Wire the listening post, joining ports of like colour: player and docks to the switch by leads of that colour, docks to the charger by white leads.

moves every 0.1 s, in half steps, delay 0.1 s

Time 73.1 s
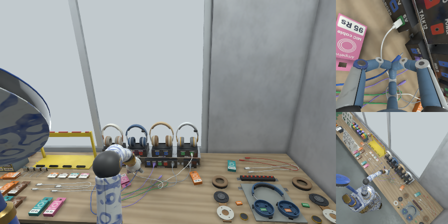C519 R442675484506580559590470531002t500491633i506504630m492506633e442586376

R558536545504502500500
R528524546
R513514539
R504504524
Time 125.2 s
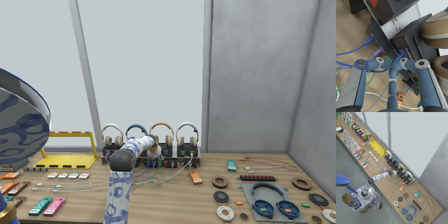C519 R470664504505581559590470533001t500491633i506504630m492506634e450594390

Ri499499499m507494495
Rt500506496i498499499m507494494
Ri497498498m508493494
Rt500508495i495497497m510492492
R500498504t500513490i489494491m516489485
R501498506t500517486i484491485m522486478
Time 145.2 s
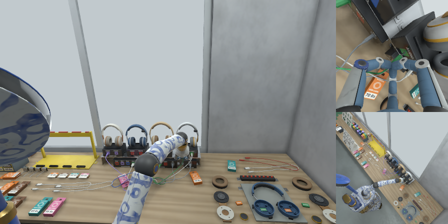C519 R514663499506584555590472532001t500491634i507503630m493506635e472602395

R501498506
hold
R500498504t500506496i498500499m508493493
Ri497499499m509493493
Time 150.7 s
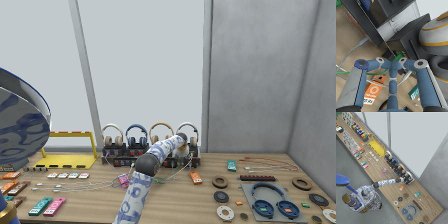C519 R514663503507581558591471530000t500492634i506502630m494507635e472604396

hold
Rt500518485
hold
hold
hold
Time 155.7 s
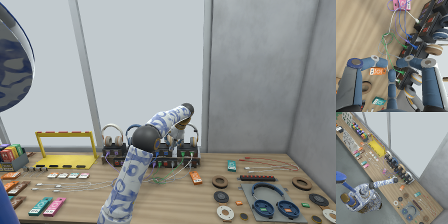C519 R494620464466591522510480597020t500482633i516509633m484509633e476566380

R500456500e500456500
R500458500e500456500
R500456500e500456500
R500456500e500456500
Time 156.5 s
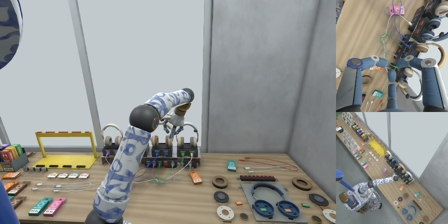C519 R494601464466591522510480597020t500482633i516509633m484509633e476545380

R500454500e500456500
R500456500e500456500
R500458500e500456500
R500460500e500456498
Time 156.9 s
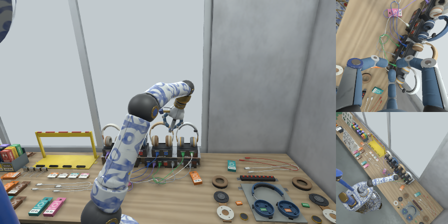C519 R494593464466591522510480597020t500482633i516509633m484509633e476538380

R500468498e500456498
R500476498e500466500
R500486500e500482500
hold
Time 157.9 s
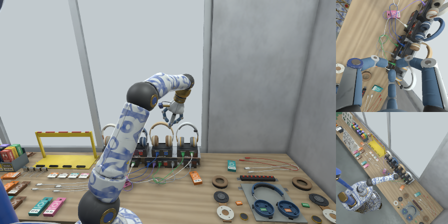C519 R494587464466591522510480597020t500482633i516509633m484509633e477529380

B507480500
B509474500
B511468500
B512462500
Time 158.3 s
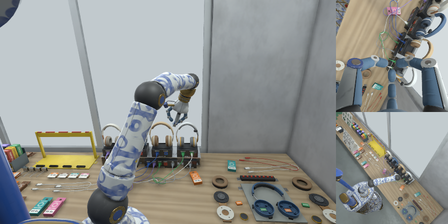C519 R502587466466591522510480597020t500482633i516509633m484509633e484529382

B514456500
B517450500
B519445501
B520440501
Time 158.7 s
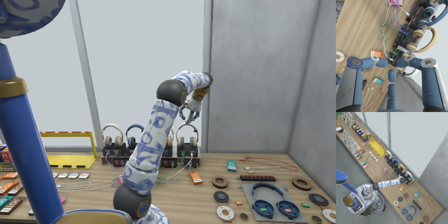C519 R520587471466591522510480597020t500482633i516509633m484509633e502529387

B520438500
B522435500
B523432500
B524429501
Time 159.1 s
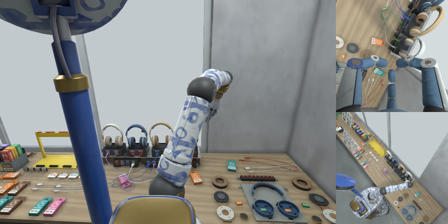C519 R549587479466591522509480597020t500482633i516509633m484509633e535529397

B524428500
B524428500
B523429500
B523430501
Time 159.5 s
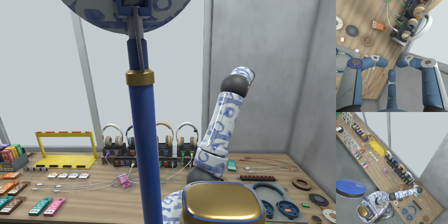C519 R580587488466591522509480597020t500482633i516509633m484509633e566529405

B523431501
B523432500
B522435500
B521439500
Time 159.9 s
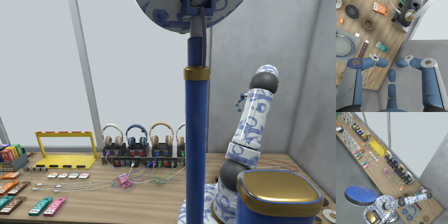C519 R605587495466591522509480597020t500482633i516509633m484509633e587529411

B519443501
B517448500
B516453500
B514459500
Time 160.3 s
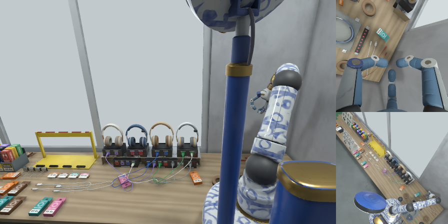C519 R630587502466591522509480598020t500482633i516509633m484509633e612529418

B512464501
B509470500
B508477500
B505485500
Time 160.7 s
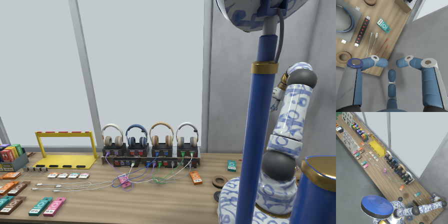C519 R645587506466591522509480598020t500482633i516509633m484509633e628529422

B503491500
hold
hold
hold
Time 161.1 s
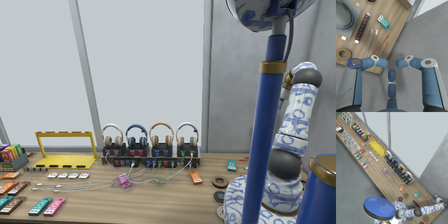C519 R650587507466591522509480597020t500482633i516509633m484509633e632529423

hold
hold
hold
hold
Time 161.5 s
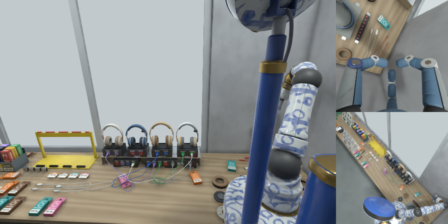C519 R650587507466591522509480597020t500482633i516509633m484509633e632529423

R500498504
R499504508
R497540516500498500500
R498582522500494502500
R498612526500492502500
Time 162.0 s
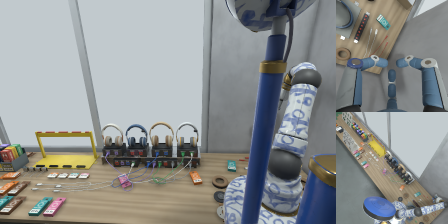C519 R649592510465591522508480598020t500482633i516509633m484509633e634532426

R498620526502492502500
R496624526502492500500
R496626528502492500500
R496628528502490502500
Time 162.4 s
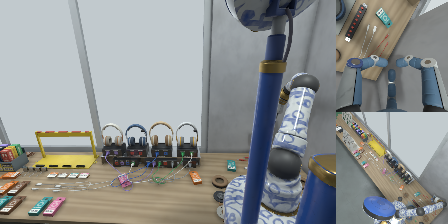C519 R649617515463591520502479598020t500482633i516509633m484509633e639541434

R496626526502490502500
R498624526502490502500
R496624528502492500500
R496622528502494500500
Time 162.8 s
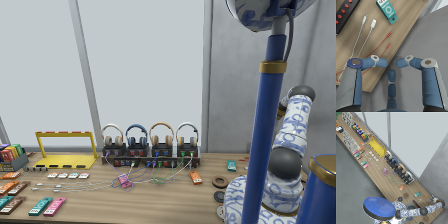C519 R648640521460590518496478598020t500482633i516509633m484509633e644552442

R496618524502494500500
R494606521502494500500
R492590519
R489568515
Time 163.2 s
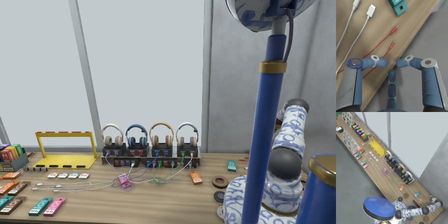C519 R647664526458589517492478597020t500482633i516509633m484509633e648569450

R491550509500500500500
R492526505
hold
hold
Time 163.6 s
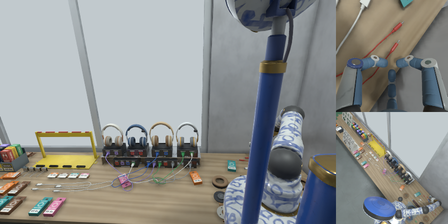C519 R646675529458589517491478597020t500482633i516509633m484509633e647578454

hold
R486518503502492500500
R468540507502484500500
R460554507500480500500
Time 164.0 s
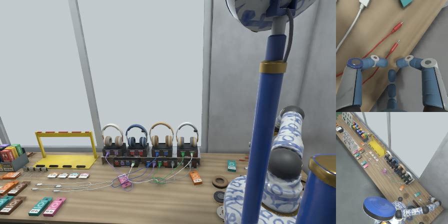C519 R645676529457589516490477597020t500482633i516509633m484509633e647579454

R464556507500482498500
R474548504500488498500
R486536501
R496520500
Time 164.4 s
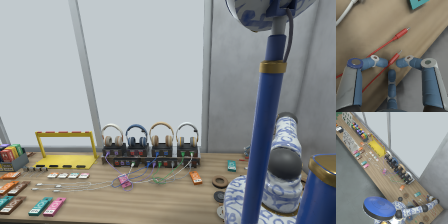C519 R638687530456589511478477595020t500482633i516509633m484509633e644588459

R498514500
R498514500m498500502
Ri500499501m497500502
Rt500498503
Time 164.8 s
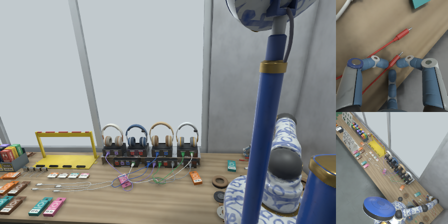C519 R637688530457589511478477595019t500483631i516510632m486509631e644589459

R498510500498500494500t500497503m496500503
R498510500497500486500
R498512500497500484500t500497503
R498514498497500486500t500497503m496501503
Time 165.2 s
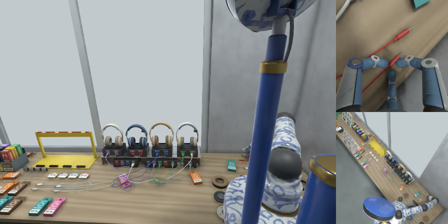C519 R637688531461591510477479595019t500482632i516510632m486509632e642587460

Rt500497503i500498502m496501503
R500514498498500496500t500497503i500498503m496501503
hold
Rm496502503
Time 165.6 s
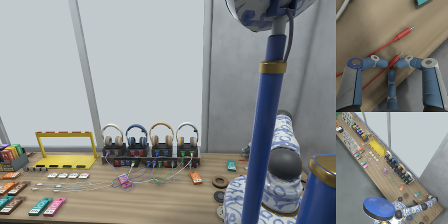C519 R637688531467594509476482595020t500482632i516509631m485508632e639585461

Ri501499504
R500510498
R500506498m496502502
Ri501499504m496502502
hold
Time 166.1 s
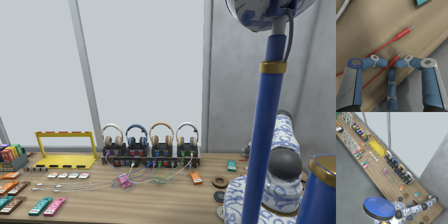C519 R637688531467594509475483595021t500481634i515509632m483509634e639585461

Rm498501501
Rt500499500i502500503
Rt500504499i498498501m503499499
Rt500507499i495497501m506497499
Ri495497500
Rt500500499m505497499
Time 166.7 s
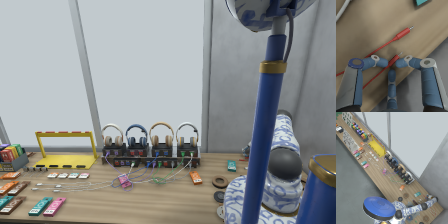C519 R637688531467594509476482595017t500484634i514509633m485508633e639585461

Ri496496500m505497499
Rt500502499i500497499m502499499
Rt500504498i497497496m503498497
hold
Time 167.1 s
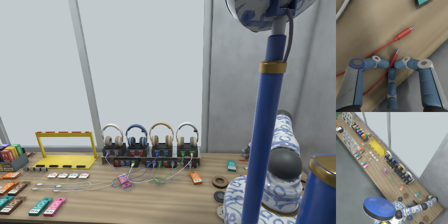C519 R637689531467594508475483595010t500485632i511508633m490506632e639585461

R500500498t500505498i496496496m504497497
R500494500
R500486500t500505498i496495497m504497498
R500480500t500506497i496494497m504497497
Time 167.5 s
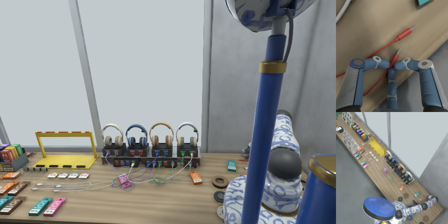C519 R637688530467594508475483595008t500486632i509509631m492506631e639585461

R500476500t500507497i496494497m504497497
R502474500
R500472500
R500468500t500507496i496493496m504497497
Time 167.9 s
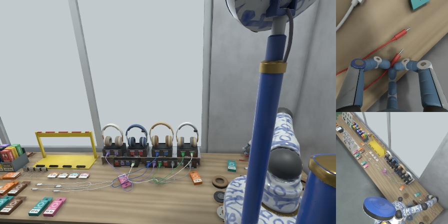C519 R637684530467594508476483595005t500487632i507508631m494505630e639581460

R500466500
R502478500
R500492500
hold
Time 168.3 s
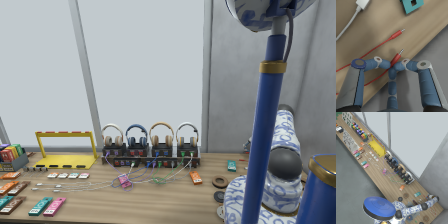C519 R637678530467594509475483595004t500488632i506508631m494505630e638577459

hold
R499478492
R499454484500502500500t500506497i497494497m503497498
R500424474502516502500i498494497
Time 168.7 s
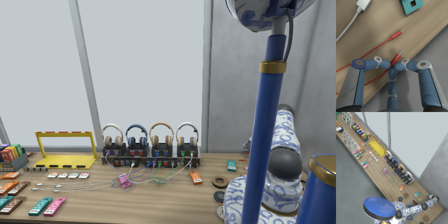C519 R637677530467594508475483595004t500488632i506508631m494505630e638575459

R501408466502530504500
R514396457502544504500
R530392451501554506500i497494497
R552396451502564506500
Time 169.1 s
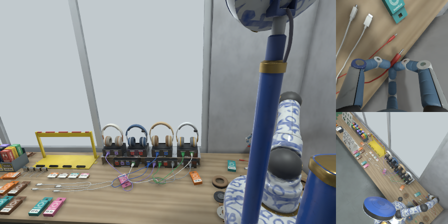C519 R638659523468593516494481598004t500488632i506508631m494505630e638556449

R568406454502568506500
R577416459504570506500
R577422465504570506500
R574422472506572503500
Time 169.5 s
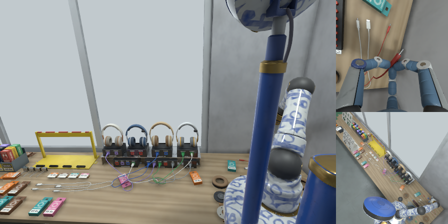C519 R652637513478591534546479586004t500488632i506508631m494505631e635535430

R568422476506570503500
R561420481506570501500
R553418484506570499500
R541412489508572497500
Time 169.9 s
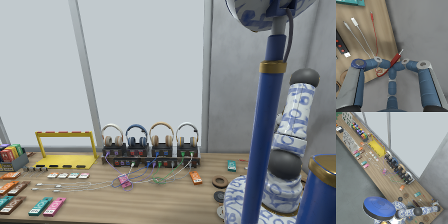C519 R665623509493589544579478557004t500488632i506508631m494505631e629528423

R533408489508570497500
R527402492512562497500
R524394494517548493500
R517388493527528488500
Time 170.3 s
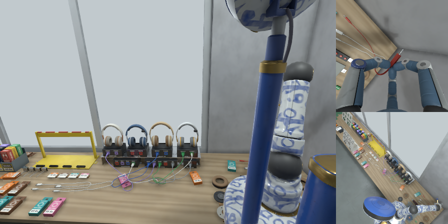C519 R673604506517586548596475512004t500488632i506508631m494505631e617522417

R513380493535510483500
R511378493539502481500
R508376495539500481500
R506378498537500481500
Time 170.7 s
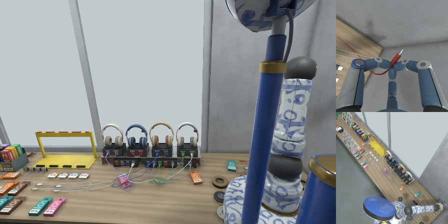C519 R677580505531571563593465493004t500488632i506508631m494505631e610516403

R504378498535500483500
R502376498533500483500
R502378498531500483500
R500378500529500486500
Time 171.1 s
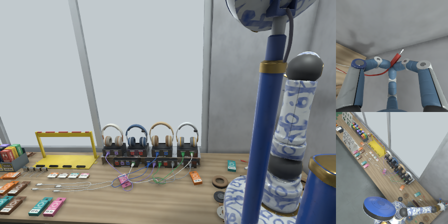C519 R678553505539549578588456483004t500488632i506508631m494505631e605515392

R500376500529500486500
R500374500525500488500
R502376500521500490500
R502378502515500493500
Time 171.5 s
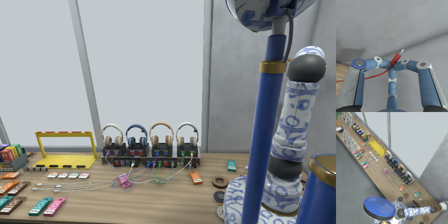C519 R678527505543529586584452474004t500488632i506508631m494505631e603514387

R498382502
R496388500504498498500
R496396500502496498500
R492400505
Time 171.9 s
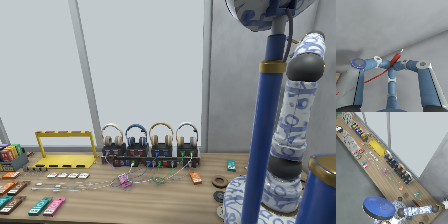C519 R678502505544521587582451471004t500488632i506508631m494505631e604514390

R487404507502496500500
R479416508502496500500
R475430508502496500500
R473448508
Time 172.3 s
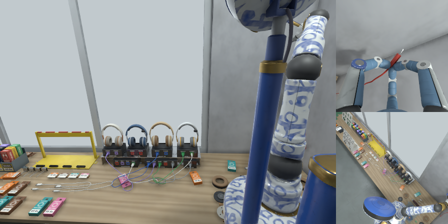C519 R675483506541521589583452473004t500488632i506508631m494505631e608515398

R477468508500498498500
R484484505
R494494502
hold
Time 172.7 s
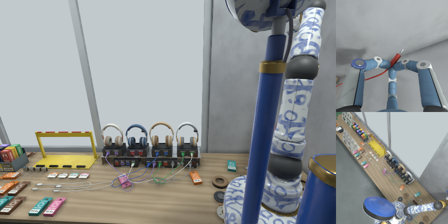C519 R671475507540521589583451474004t500488632i506508631m494505631e610516403

hold
hold
hold
hold
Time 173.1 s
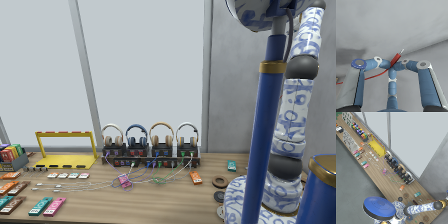C519 R670475507540521589583451474004t500488632i506508631m494505631e610516403

hold
hold
hold
B500501500
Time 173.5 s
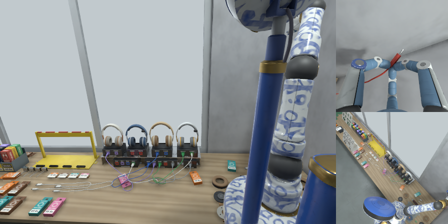C519 R670475507540521589583451474004t500488632i506508631m494505631e610516403

B499503500
B498506500
B497510500
B496514500
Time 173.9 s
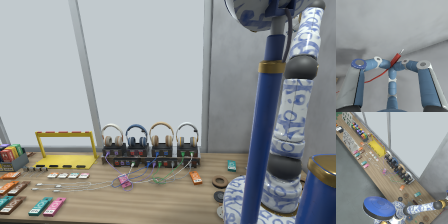C519 R669475507540521589583451474004t500488632i506508631m494505631e609516403

B495517500
B494519500
B493522500
B492526499
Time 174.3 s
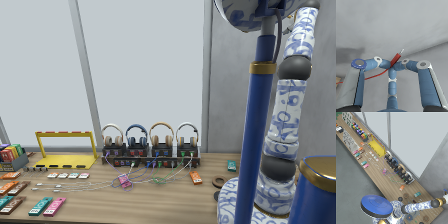C519 R663475505540521589583451474004t500488632i506508631m494505631e602516401

B491529499
B491531500
B490534500
B489536500
